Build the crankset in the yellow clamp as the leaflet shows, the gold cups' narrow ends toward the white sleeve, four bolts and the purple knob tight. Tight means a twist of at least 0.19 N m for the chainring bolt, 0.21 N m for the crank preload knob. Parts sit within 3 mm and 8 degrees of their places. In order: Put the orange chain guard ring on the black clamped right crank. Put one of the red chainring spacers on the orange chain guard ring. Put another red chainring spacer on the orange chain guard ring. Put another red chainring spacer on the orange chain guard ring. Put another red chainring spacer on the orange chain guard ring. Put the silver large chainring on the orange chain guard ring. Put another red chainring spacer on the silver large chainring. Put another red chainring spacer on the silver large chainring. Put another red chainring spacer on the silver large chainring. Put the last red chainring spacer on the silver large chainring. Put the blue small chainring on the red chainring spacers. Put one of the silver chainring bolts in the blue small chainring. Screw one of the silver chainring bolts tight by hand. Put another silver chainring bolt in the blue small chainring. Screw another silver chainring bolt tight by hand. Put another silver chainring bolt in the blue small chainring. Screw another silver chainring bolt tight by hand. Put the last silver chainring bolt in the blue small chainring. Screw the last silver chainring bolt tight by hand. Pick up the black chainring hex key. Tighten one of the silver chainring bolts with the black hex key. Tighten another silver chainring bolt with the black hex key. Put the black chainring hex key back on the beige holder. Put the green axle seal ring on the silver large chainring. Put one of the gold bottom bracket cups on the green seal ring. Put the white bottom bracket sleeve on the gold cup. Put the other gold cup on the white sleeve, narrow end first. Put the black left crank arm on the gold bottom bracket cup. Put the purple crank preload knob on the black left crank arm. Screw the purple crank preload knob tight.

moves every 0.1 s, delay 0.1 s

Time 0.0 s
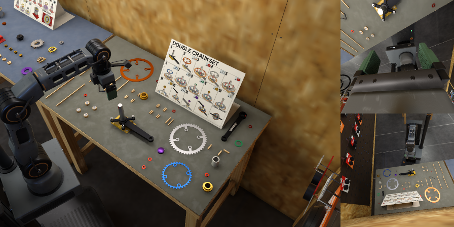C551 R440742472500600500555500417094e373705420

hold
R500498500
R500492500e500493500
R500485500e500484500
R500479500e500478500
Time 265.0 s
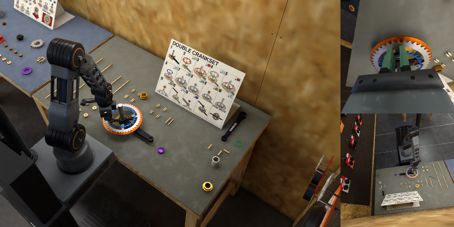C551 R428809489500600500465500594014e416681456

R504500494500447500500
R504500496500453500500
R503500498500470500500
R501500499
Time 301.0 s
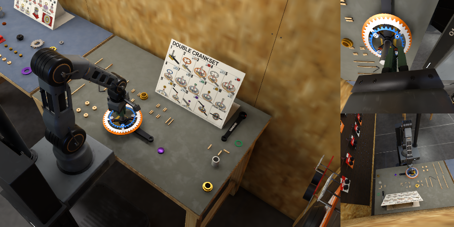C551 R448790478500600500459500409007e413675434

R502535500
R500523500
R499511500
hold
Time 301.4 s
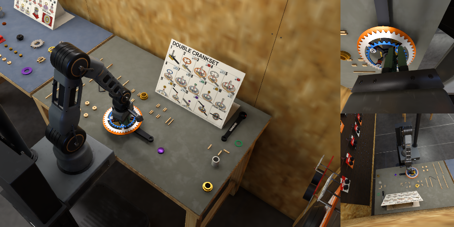C551 R450804477500600500456500410007e423679445

hold
hold
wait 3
R500501500
R500504500
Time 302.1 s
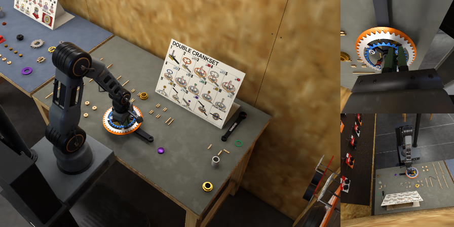C551 R450805477500600500456500410007e424679446

R499505500
R499505501
R499505501
R500505500
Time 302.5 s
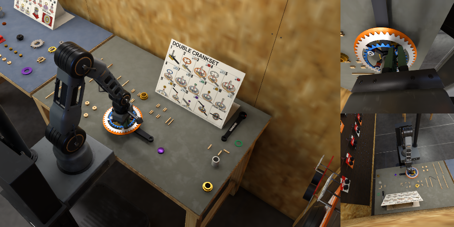C551 R449807477500600500456500410007e425680448

R500504500
R500504500
R500504500
R500504500
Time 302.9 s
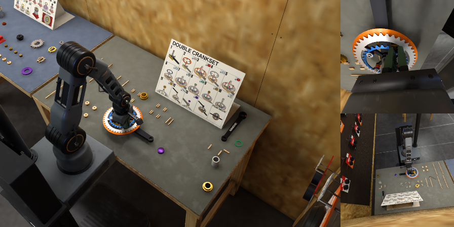C551 R449809477500600500456500410007e426681449

hold
R500500500
hold
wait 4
R499500498500513499500
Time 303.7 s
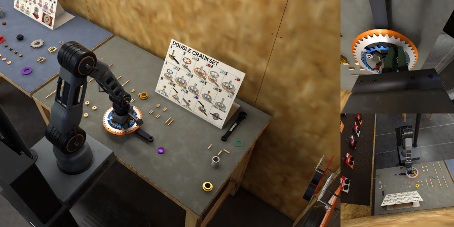C551 R450809477500600500456500410007e427681450

R499500497500526499500
R497500496500537500500
R496500496500543500500
R495500497500547500500
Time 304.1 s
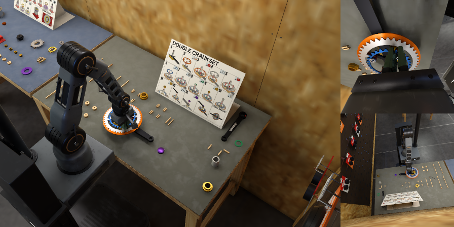C551 R449809476500600500429500429007e426681449

R495500498500548500500
R495500499500548500500
R494500500501548500500
R495500501501546500500
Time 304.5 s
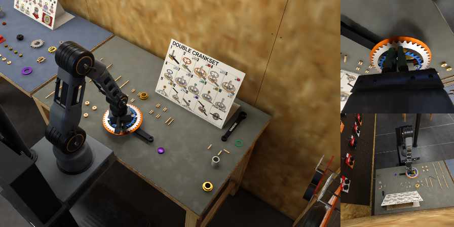C551 R446809475501600499400501499007e425680449

R496500501501540500500
R498500501500524500500
R500500501500509501500
hold
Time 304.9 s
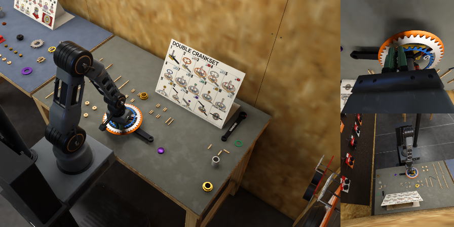C551 R444809475500600500410500544007e424680449

R501500500500500500500
hold
hold
R501500500500500500510
R501500500500498500506
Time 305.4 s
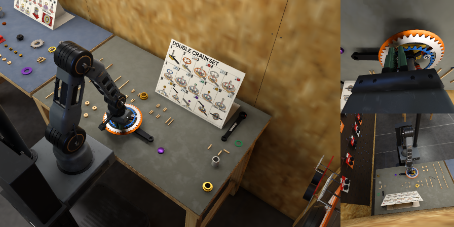C551 R444809475500600500410500544007e424680449

R502500499500488500500
R504500499500476500500
R505500499500464500500
R506500499500456500500
